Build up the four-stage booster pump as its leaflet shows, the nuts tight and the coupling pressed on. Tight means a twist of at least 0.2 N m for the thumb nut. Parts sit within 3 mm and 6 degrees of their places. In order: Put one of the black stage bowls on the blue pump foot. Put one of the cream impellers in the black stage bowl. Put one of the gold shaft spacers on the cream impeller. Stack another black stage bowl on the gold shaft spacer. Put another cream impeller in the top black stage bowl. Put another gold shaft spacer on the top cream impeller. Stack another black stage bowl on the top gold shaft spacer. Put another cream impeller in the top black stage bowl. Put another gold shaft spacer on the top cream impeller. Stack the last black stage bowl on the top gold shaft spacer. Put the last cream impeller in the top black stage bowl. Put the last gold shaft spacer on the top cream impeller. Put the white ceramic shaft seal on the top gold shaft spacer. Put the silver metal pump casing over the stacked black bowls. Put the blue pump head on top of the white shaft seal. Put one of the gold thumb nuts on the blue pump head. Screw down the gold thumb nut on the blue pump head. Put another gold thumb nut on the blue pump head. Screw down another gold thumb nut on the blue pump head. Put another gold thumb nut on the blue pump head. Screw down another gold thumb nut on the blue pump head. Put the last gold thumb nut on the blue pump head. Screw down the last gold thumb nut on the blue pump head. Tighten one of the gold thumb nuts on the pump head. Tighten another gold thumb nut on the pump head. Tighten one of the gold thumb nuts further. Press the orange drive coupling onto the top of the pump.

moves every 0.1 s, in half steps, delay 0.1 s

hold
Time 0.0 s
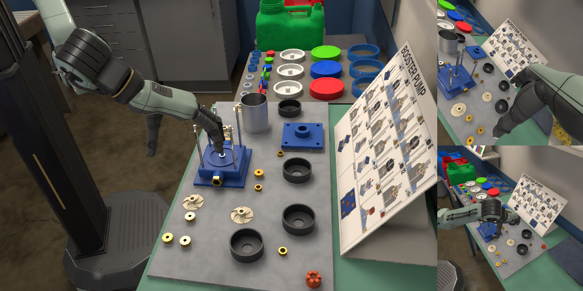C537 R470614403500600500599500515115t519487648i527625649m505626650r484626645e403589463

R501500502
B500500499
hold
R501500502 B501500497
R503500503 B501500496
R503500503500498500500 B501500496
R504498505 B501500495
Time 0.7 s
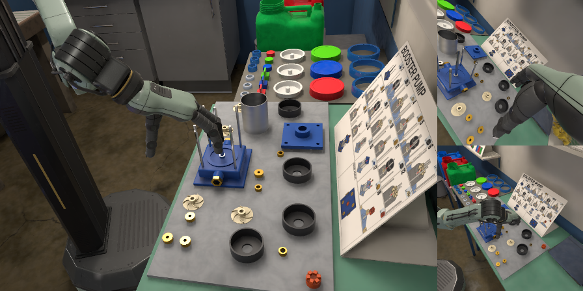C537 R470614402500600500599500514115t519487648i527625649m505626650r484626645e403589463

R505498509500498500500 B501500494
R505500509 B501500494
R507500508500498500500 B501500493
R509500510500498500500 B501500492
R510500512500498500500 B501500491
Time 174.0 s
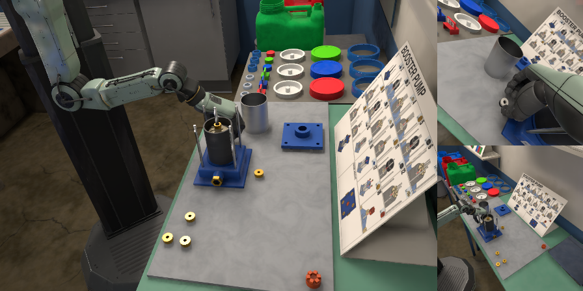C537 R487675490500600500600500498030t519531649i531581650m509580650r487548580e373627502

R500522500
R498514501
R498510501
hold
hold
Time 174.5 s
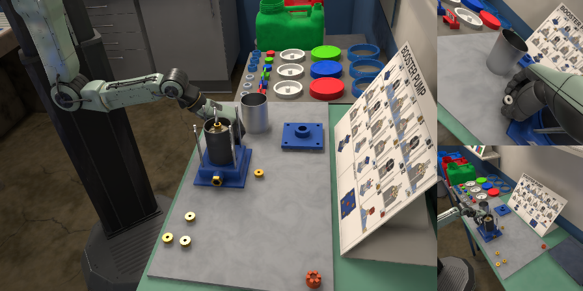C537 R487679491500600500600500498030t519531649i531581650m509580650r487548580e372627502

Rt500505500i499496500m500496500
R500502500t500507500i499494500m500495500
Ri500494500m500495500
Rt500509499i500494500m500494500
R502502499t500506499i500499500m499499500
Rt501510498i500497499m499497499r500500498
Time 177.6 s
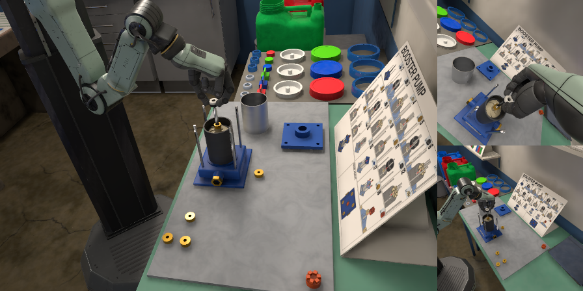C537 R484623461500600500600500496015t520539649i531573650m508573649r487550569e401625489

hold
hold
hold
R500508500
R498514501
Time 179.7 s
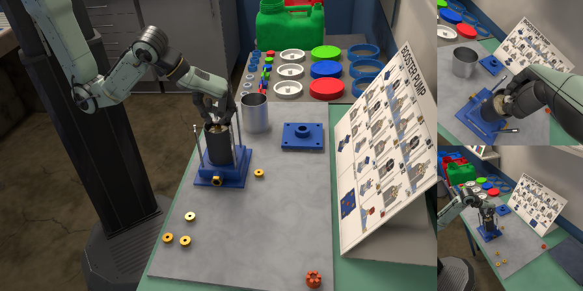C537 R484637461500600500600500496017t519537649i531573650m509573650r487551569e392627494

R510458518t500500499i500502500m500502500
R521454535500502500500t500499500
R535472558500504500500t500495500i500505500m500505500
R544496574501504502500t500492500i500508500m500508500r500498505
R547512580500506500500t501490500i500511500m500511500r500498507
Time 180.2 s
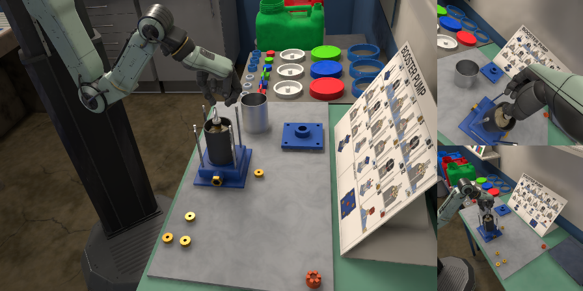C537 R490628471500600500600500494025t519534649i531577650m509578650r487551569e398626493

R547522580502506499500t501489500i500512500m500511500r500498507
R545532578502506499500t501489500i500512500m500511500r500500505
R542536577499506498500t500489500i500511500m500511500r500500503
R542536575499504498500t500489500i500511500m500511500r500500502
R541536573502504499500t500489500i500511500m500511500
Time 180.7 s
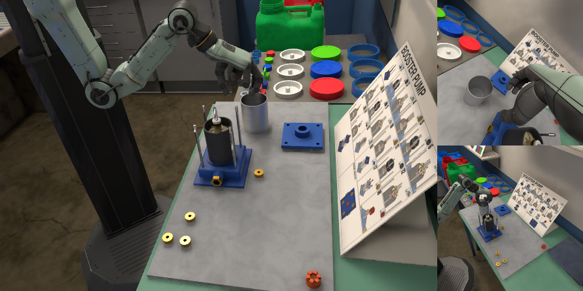C537 R502636493499600499599501488059t519517649i531596650m509596650r487549579e401626498

R539534565502506499500t500489500i500511500m500511500
R534530556501506498500t500489500i500510500m500511500
R526528544501506498500t500489500i500510500m500511500
R518528530t500491500i499508500m500508500
R509524516499504498500t500494500
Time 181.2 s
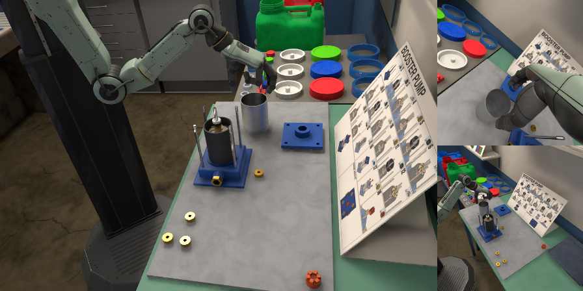C537 R512644509499600500599501483095t519500649i531613650m509614650r487548579e404625502

R504518507i500502500
R501510502
R499504498502500499500
R499500498
hold
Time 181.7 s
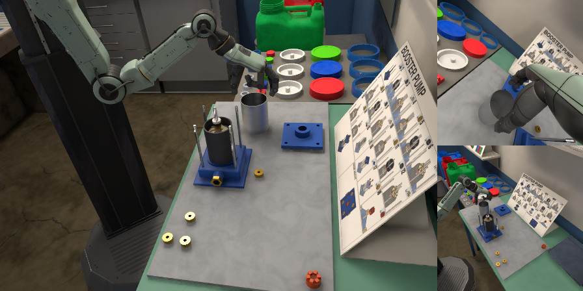C537 R513648510500600500598500481102t519495649i531617650m509616650r487548579e404625503

hold
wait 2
R499516498
R498534499
R498542499
R500540500
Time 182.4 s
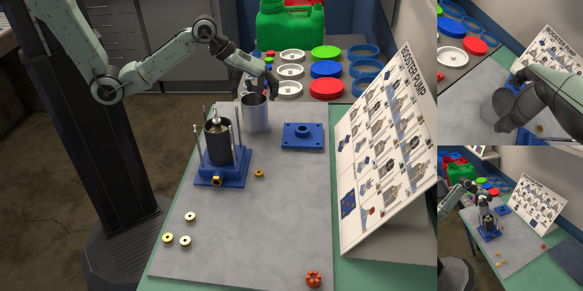C537 R512653510500600500598500481102t519495649i531617650m509616650r487548579e402625503

R500532500
R500522500
R500516500
R500510500
R500506500
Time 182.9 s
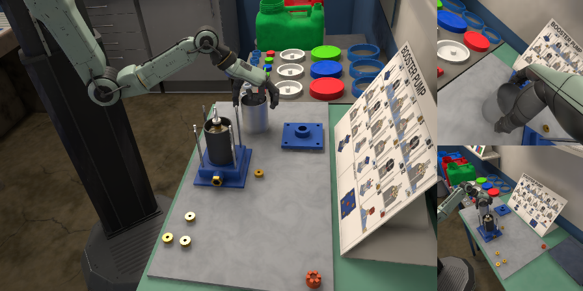C537 R513659510500600500598500481102t519495649i531617650m509616650r487548579e400626502

hold
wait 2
Rt500504500i500497500m499497500
Rt500507500i500493500m499493500
Rt500510500i500490500m500490500
Rt500510500i500490500m500489500
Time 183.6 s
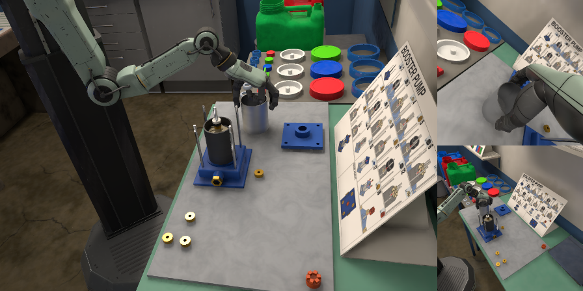C537 R513660510500600500598500481094t520499649i531613650m508613650r487548579e399626502

Rt500511500i500490500m500490500
Rt500507500i500499500m500498499
Rt501520500i499493501m500493499r500500497
Rt502533498i499487500m500487498r500500496
Rt502534497i499486500m500485498
Rt502535496i498483499m500482498r500500497
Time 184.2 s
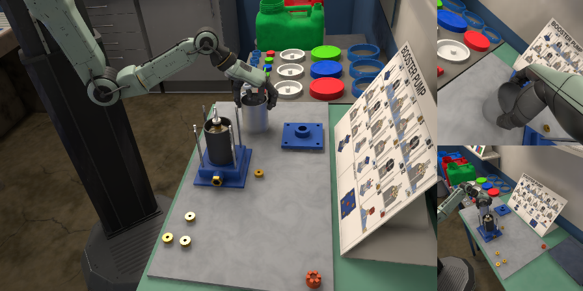C537 R512660510500600500598500481080t520507649i531605650m508606650r487548577e399626502

Ri498483499r500500497
Rr500500497
Rr500501497
R500498500r500501497
R500494500
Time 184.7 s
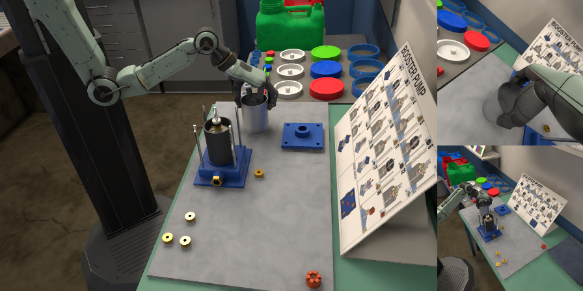C537 R513660510500600500598500481079t520507649i531605650m508605650r487549572e399626502

R500488500r500501497
R500482500
R498484501
R500488500r499502499
hold
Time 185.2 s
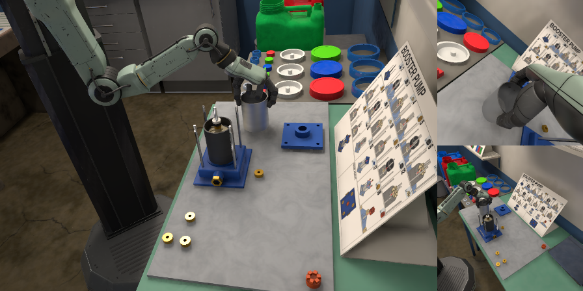C537 R513658510500600500598500481079t520507649i531605650m508606650r487550568e400626502

hold
hold
R498494501
R498482501e500484500
R500468500e500466500
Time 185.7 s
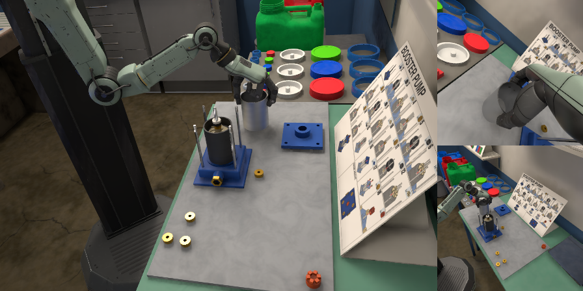C537 R512656510500600500598500481079t520507649i531605650m508606650r486552567e400626502

R500456500e502458499
R498446499e504458501
R499448498e504458501
R500454500e502458501
R500458500e502458499
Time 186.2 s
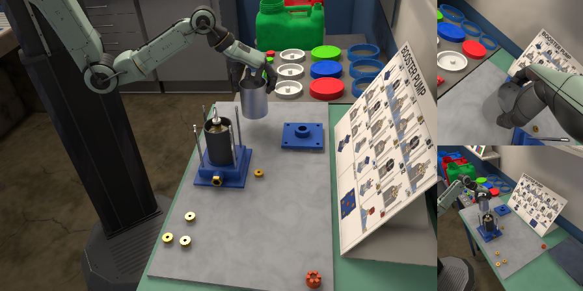C537 R512644510500600500598500481079t520507649i531605650m508606650r486552567e401615502

R500458500e500458500
R500458500e500458500
R498466501e498460501
R498480501e498470501
hold
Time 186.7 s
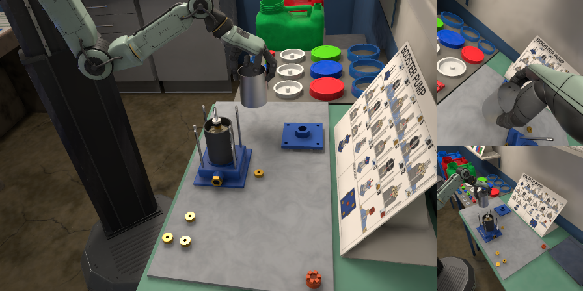C537 R513634510500600500598500481079t520507649i531605650m508606650r486552567e401603502

hold
hold
hold
R500484500
R499468496
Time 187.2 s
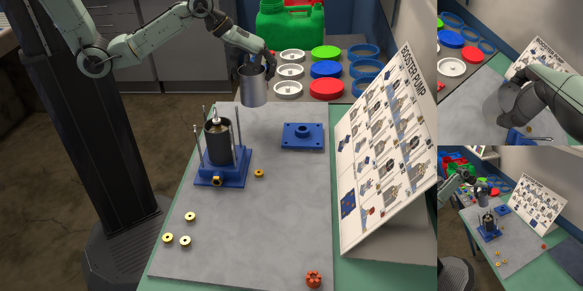C537 R512633510500600500598500481079t520507649i531605650m508606650r486552567e400602502

R491450486t500534496
R484438474
R474432458
R468432443
R464432436499502502500
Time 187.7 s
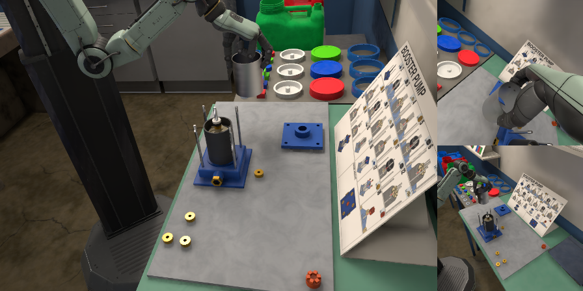C537 R508618502501600500598499481079t519507649i531605650m508606650r486552567e401602501

R461434435
R460444431
R458460425500500500500
R454476418t503534496
R451488417
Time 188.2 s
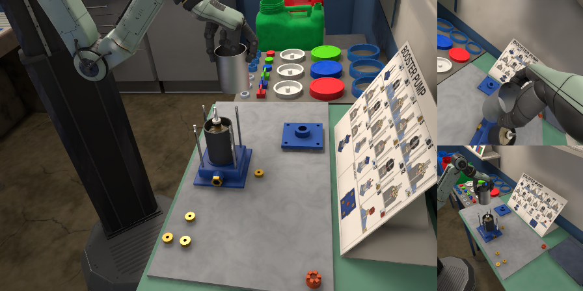C537 R497604483501600500598499480079t518507649i531605650m508606650r486552567e401602497

R456496424499502502500
R461498435
R469498447
R476498457
R482498470
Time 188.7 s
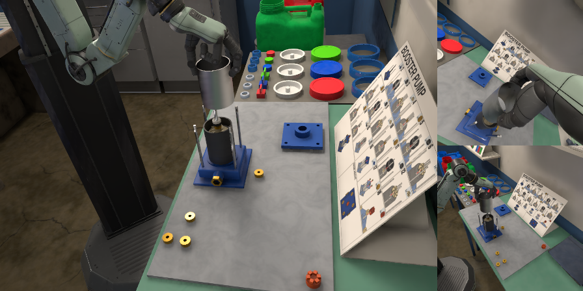C537 R486604464500600500598500480079t519507649i531605650m508606650r486552567e397602493

R488498481500502500500
hold
R498498499
hold
R500498500
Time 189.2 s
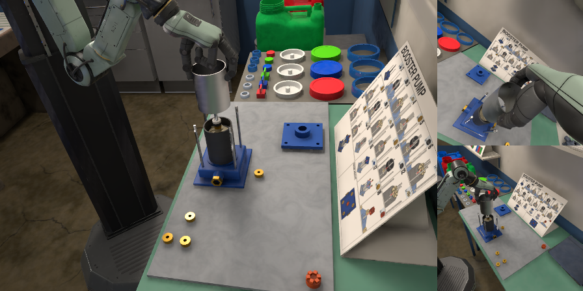C537 R484604461500600500598500479079t519507649i531605650m508606650r486552567e396602493

hold
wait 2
R500514500
R500530500
R500546500
R500552500
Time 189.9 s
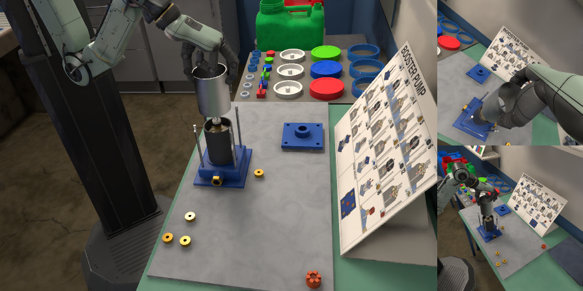C537 R484607461500600500598500479079t519507649i531605650m508606650r486552567e394603494

R500546500
R500536500
R498526501
R498516501
R500514500
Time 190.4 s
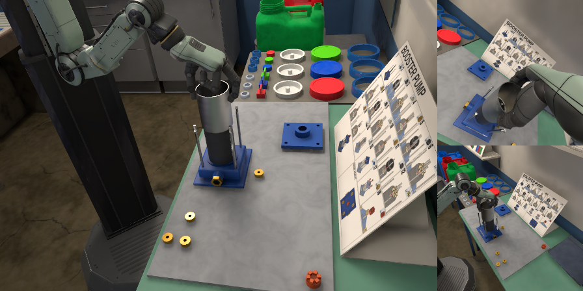C537 R484619461500600500598500479079t519507649i531605650m508606650r486552567e388603497

R500512500
R500506500
hold
hold
R498510501
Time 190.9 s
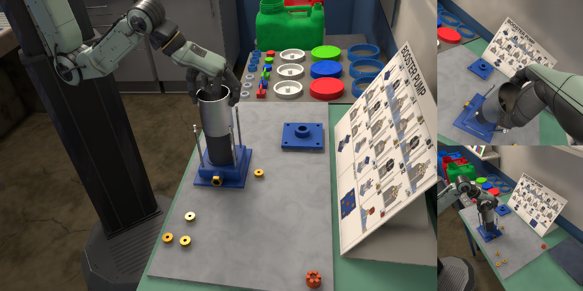C537 R485622461500600500598500479079t519507649i531605650m508606650r486552567e386604498

R498524501
R498530501
R500532500
R500538500
R498540501
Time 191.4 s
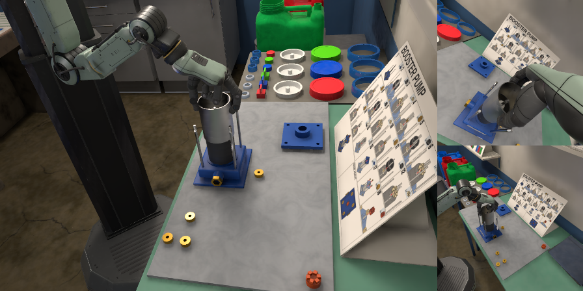C537 R484629461500600500598500479079t519507649i531605650m508606650r486552567e384604499

R498540501
R498540501
R498540501
R500538500
R500532500
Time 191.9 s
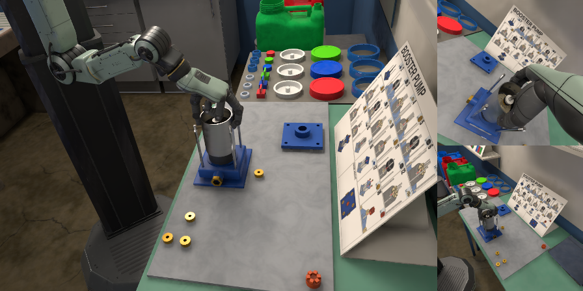C537 R484641461500600500598500479079t519507649i531605650m508606650r486552567e380604501

R498522501
R498516501
R500512500
hold
Rt503534496i497483499
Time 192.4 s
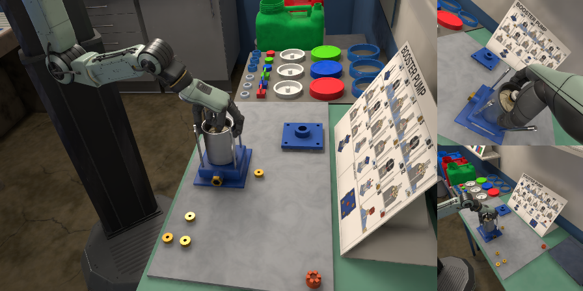C537 R484648461500600500598500479079t519507649i531605650m508606650r486552567e379604502

hold
hold
R498500501t501518499i499491500m501491499
Rt499500500i501500500m501500500
Rt499500500m500501500
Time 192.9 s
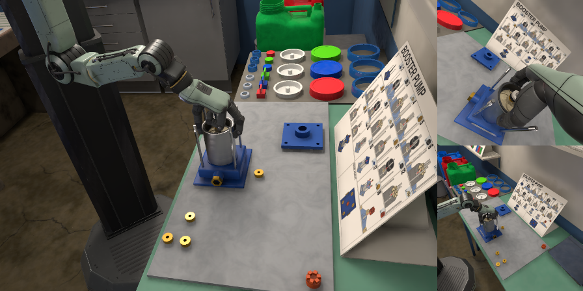C537 R484648461500600500598500479079t520507649i531605650m508606650r486552567e379604502

Rt499500500i500501500
Rt500501500i499501500m500501500
Rt500499500i499501500m500501500
Rt500495500i499505500m500505500r500500501
Rt500491500i500509500m500508500r500498505
Rt500494500i500507500m500506500r500499506
Ri500503500r500499506
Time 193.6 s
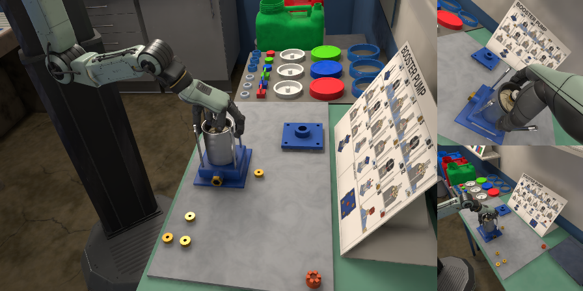C537 R484648461500600500598500479097t519498649i531614650m508614650r486551571e378604502

R500492500r501499506
R500474500r501498505
R502454499r500498504
R500440500
R500436500r500500501
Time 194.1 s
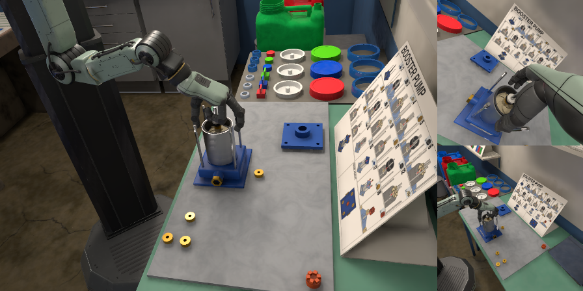C537 R484640461500600500598500479099t519497649i531615650m508615650r486548579e379604502

R500442500
R500456500
R500472500
R502484499
hold
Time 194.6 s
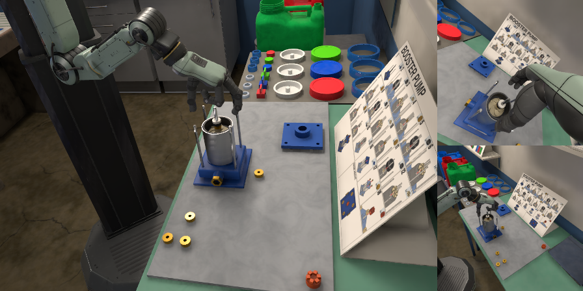C537 R484628461500600500598500479099t519497649i531615650m508615650r487549579e383604500

R500498500
hold
hold
R514500506t500503500i500498500m501497500
R534500515t500506500i500494500m501493500
R555500523t500509500i500491500m500490500
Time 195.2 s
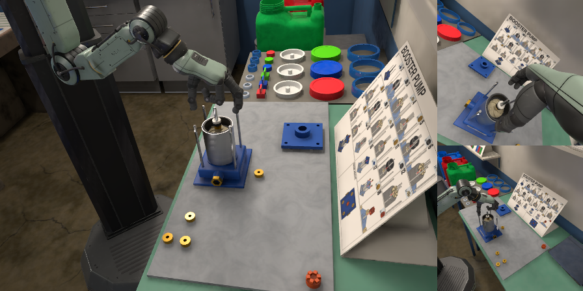C537 R484628461500600500598500479099t519497649i531615650m508615650r487549579e384604499

R573500528t500510500i500490500m500490500
R583502533t500511500i500490500m500490500
R586502534499498498500t500510500i500490500m500489500
R586512536t500510500i500490500m500495500
R584524535t500502500i500496500m500495500
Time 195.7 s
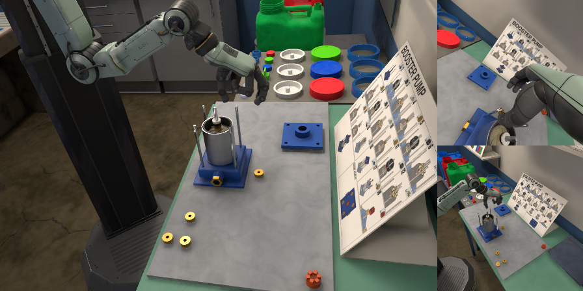C537 R505628469499600500598501479066t520513649i531599650m508598650r487549579e399602495

R579540532t500502500i500497500m500497500
R575554531t500498500m500499500
R570562529t500507499i499495499m500497499r500500499
R566564526t500501500i500499500m500499500r500500501
R566564526499498498500t500502500i500499500m500498500
